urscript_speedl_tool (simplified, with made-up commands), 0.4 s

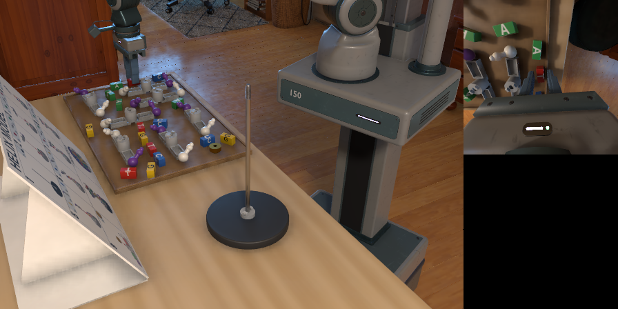R -282 566 1299, -1 100 0, -53 0 85, 26. Camera 598, -1 54 84, 100 1 0

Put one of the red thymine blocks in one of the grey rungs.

speedl(in_tool([0.000, -0.001, 0.004, 0.00, 0.00, 0.00]), a=5)
rq_move(194)
